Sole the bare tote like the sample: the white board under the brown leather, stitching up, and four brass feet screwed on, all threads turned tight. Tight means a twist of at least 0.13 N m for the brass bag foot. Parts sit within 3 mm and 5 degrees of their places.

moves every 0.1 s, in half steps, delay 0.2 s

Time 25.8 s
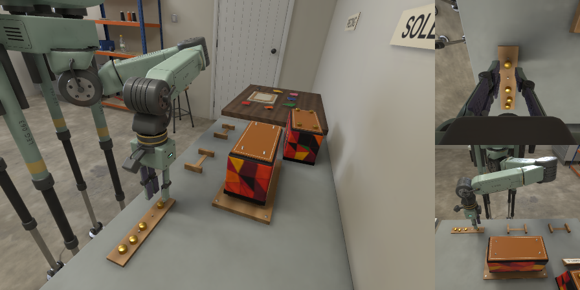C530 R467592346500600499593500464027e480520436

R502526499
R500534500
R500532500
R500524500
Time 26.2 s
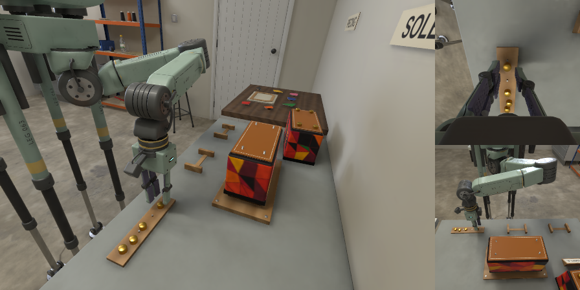C530 R467596346500600499593500464027e480521435

R500514500
R500508500502500499500
hold
hold
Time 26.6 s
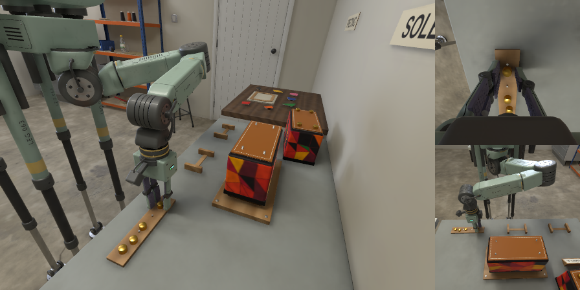C530 R467601346500600499593500464027e481524435

R500498500500500500485
hold
R500500500
hold
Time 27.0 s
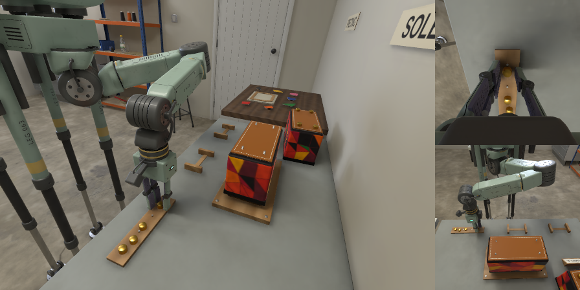C530 R467601346500600500593500464024e481524434

hold
hold
R500500500500500500495
hold
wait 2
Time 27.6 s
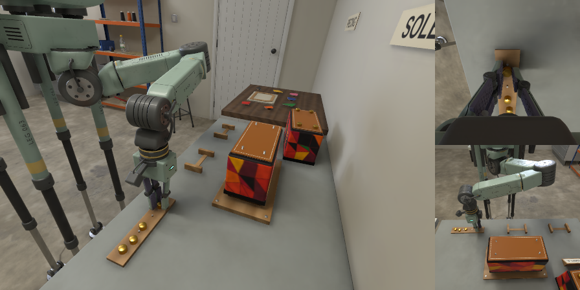C530 R467601346500600500593500464016e481524434

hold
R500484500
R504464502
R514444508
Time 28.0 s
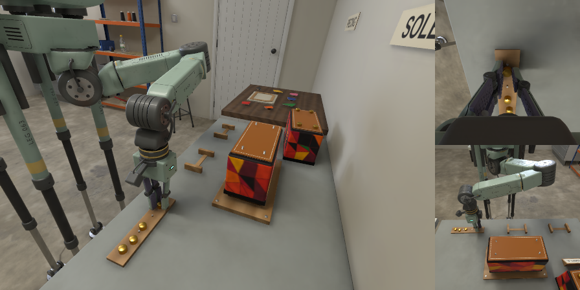C530 R467600346500600500593500464016e481524434

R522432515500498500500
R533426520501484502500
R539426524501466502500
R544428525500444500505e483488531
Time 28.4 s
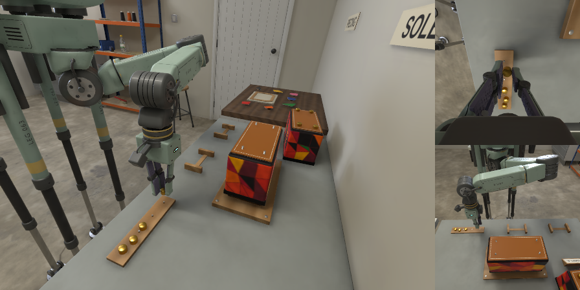C530 R470588349500600500594500466017e479519438

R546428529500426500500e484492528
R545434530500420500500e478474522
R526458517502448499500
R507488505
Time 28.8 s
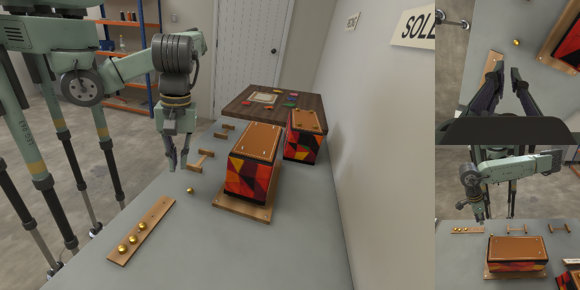C530 R481570355500600499598500518012e473512446

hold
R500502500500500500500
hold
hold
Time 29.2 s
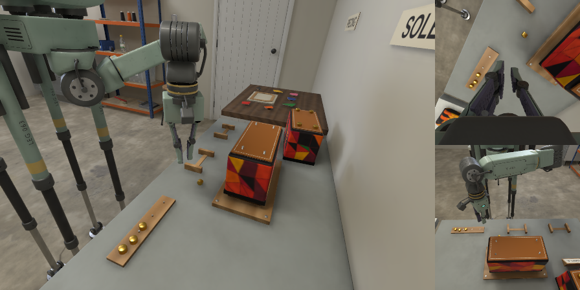C530 R482568356500600500597500525012e472511446

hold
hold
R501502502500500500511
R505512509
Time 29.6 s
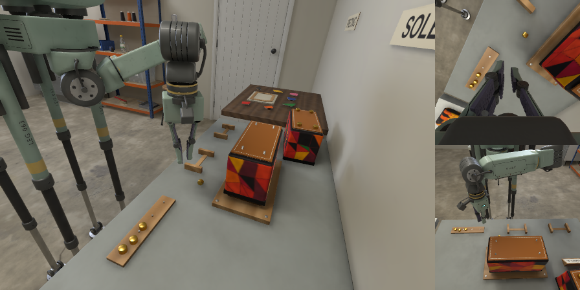C530 R482568356500600500597500525012e472511446

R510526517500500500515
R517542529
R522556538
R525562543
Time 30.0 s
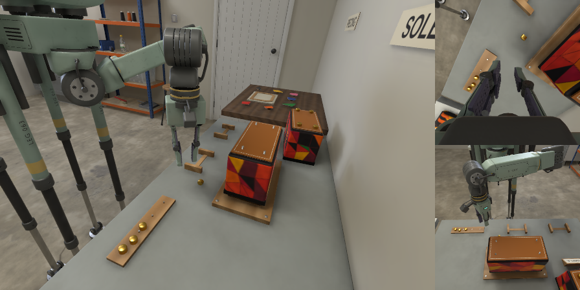C530 R484574360500600500597500525027e472514449

R526564545
R523558540
R516546532
R511534524
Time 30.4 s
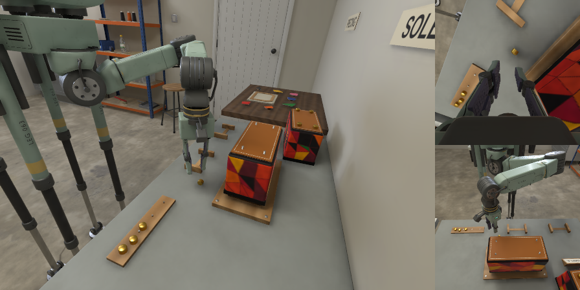C530 R489586368500600500597500525027e470520455

R509522516
R505510509
hold
R500500500
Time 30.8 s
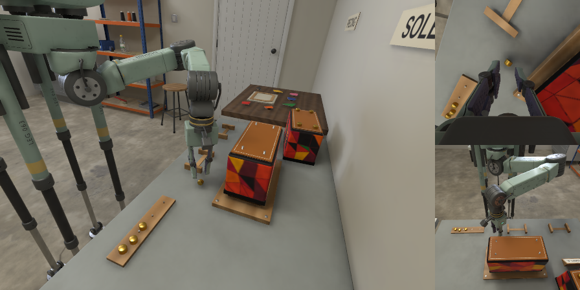C530 R491592372500600500597500525027e469524459

hold
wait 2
R499504498500536500500
R498508497500574500500
R497508495500588500500
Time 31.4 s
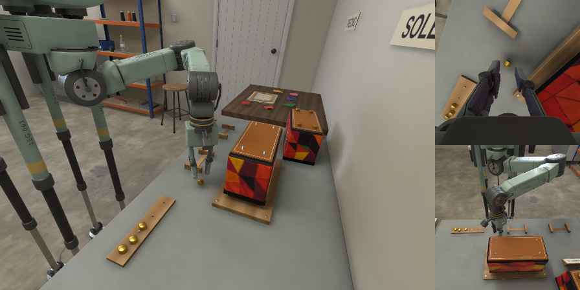C530 R492592372500600500597500525027e468524460

R498506497500584500500
R497502499500552500500
R498500501500520500500
R500500500
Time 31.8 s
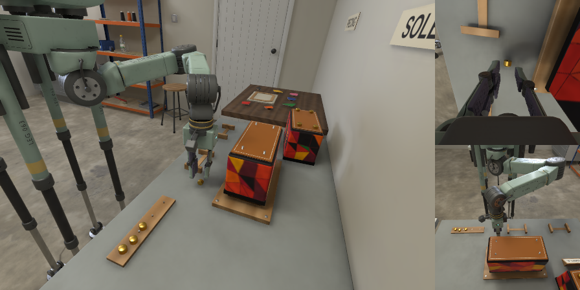C530 R491594372500600500593500463027e470528460

hold
hold
hold
R500514500500494500500
R502528499500490500500
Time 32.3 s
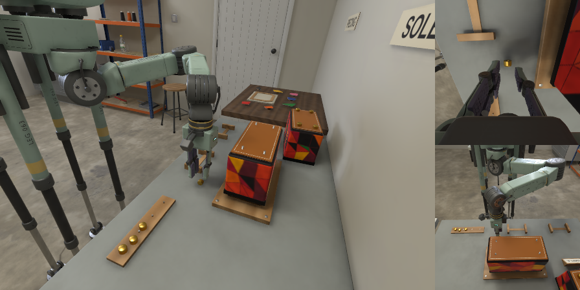C530 R491594372500600500592500460027e470528460

R502532499500490500500
R500530500500492500500
R498524501
R500518500
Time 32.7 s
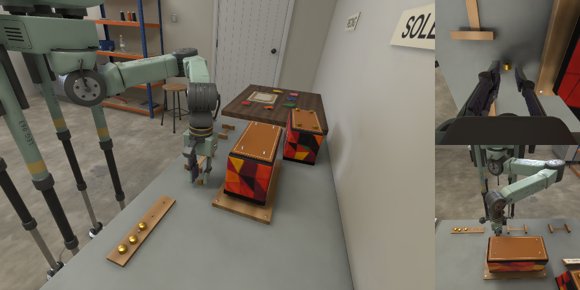C530 R491599372500600500594500466027e470530459

hold
R500502500
R500500500500500500485
hold
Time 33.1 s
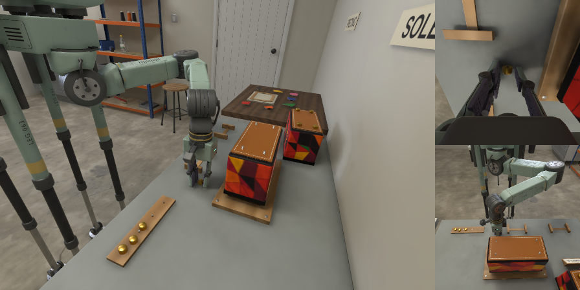C530 R491603372500600500594500467027e471532459

hold
hold
hold
hold
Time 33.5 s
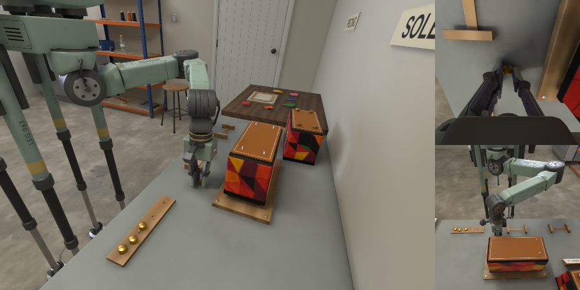C530 R491603372500600500594500467016e471532459

R500500500500500500495
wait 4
R500486500497498499500
R500472500496498500500
R498454497485494502500
R498444489474488503500
R495446475467484503500
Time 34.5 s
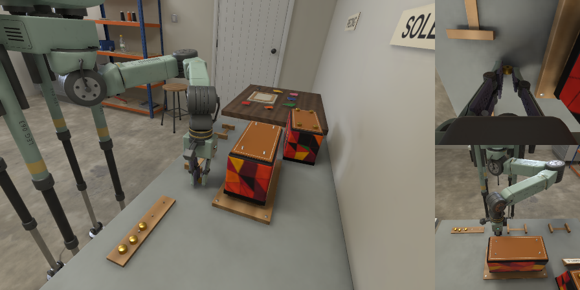C530 R491598371500600497595499468016e468531462

R489452458467484503500
R488466442467486503500
R487478434465486504500
R485490430465486504500
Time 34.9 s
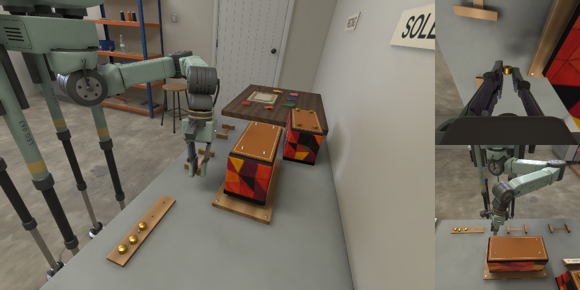C530 R490588366500597477597495478016e465534467

R485498430465484504500e503554501
R486502432467484503500e502558496
R484502433467486503500
R484502433466486501500
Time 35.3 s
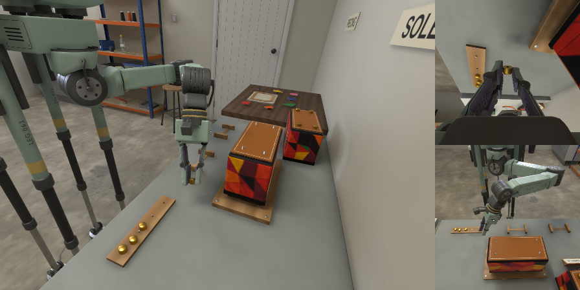C530 R487586350501587451600494492016e466546467

R487502438466486501500
R491500448467484503500
R492502458465484504500
R494500469464484502500
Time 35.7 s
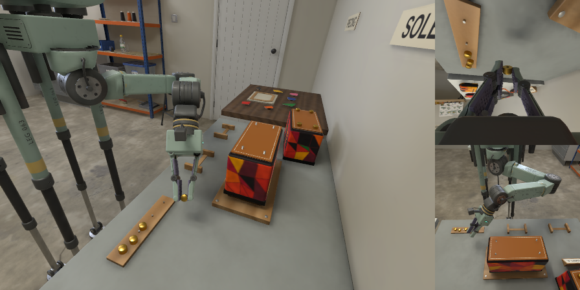C530 R484586336506573432600495504016e465557466

R495498480469486502500
R497498490482492501500
hold
hold
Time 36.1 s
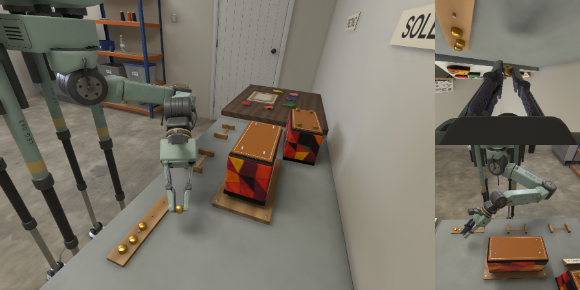C530 R483586330513557419599499515016e460569467

hold
R500522500
R500542500
R500548500
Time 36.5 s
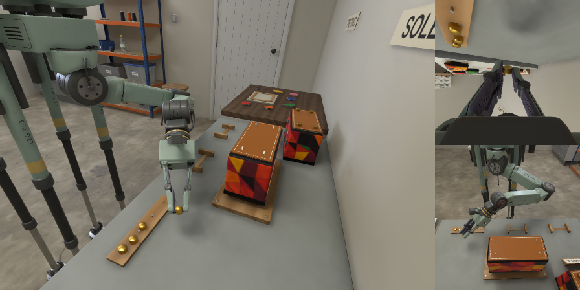C530 R482585330514555417599500516016e459571468

R501544502
R501540502
R500534500500500500500
R500524500
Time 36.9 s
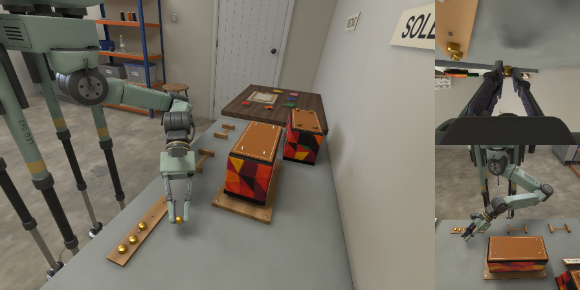C530 R482595330513555417599500516016e456576468

R500516500500500500512
hold
R500502500
hold
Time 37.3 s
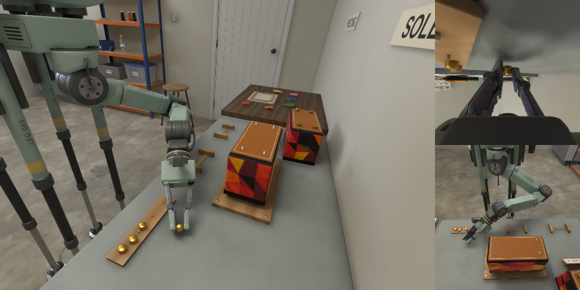C530 R482600330513554417599500516016e454579468

hold
hold
R500496500
R499492503503500501500
R499488505517500502500
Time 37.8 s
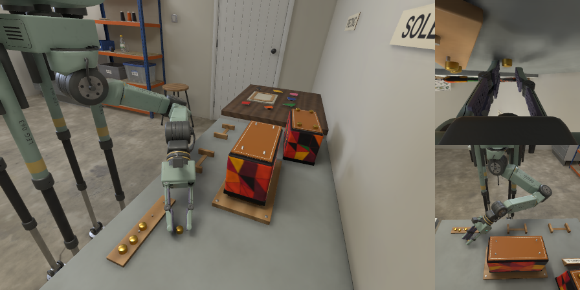C530 R482601330513554417599500516028e454579468

R499486505531500505500
R499486505536500507500
R500484504538500506500
R500482504538500506500
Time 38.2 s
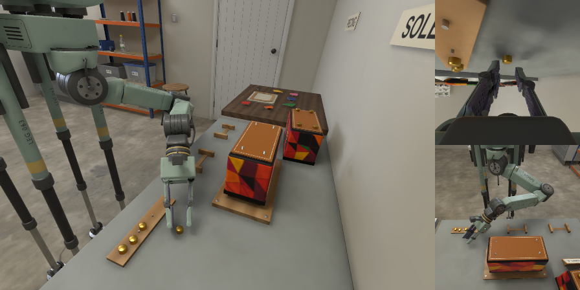C530 R482598331512564424599500516028e460572466

R501484502536500507500
R500486496536500507500
R501490490538500506500
R502496487538500506500
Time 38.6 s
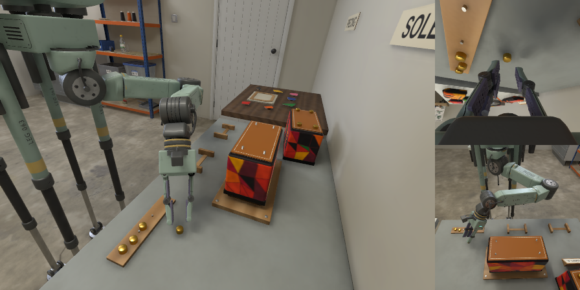C530 R482595332509583445599500516028e473555456

R502500487538500506500
R502502487537500504500
R501502490537500504500
R501502495538500506500
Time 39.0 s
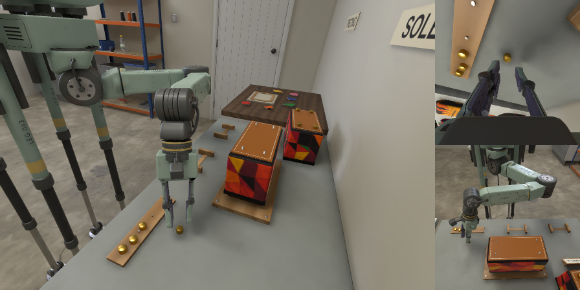C530 R483594330504595470599500516028e482540438

R502502499535500505500
R500502500523500503500
hold
hold
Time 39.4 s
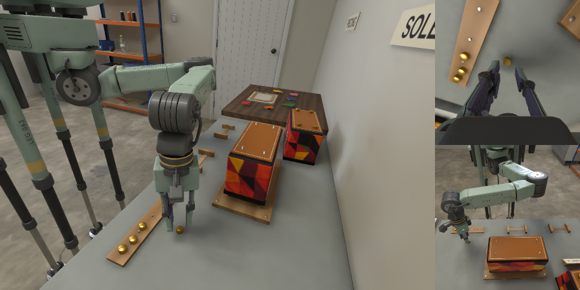C530 R483594328500600499599500516028e486531418

hold
hold
R499514503
R498528508
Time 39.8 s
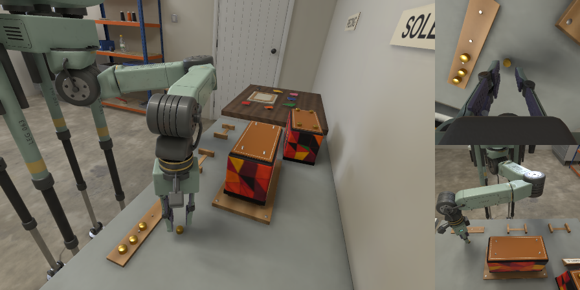C530 R483594328500600500599500516028e486531418

R498534508
R499530505
R501524502
R500516500
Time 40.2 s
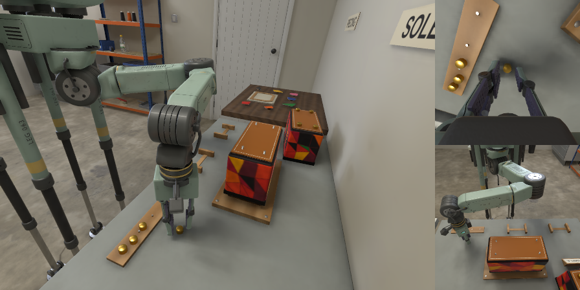C530 R482601330500600500599500516028e486534419

R500508500
hold
hold
R500500500498500501484
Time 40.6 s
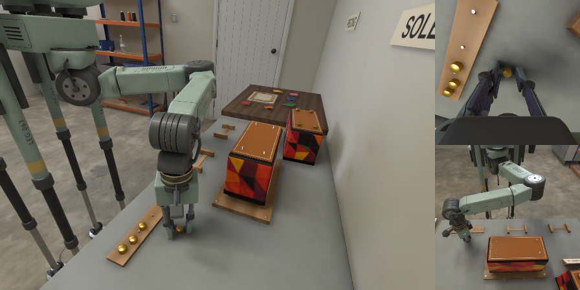C530 R483603330500600500599500516028e486535419

hold
R500500500500500500500
hold
hold
hold
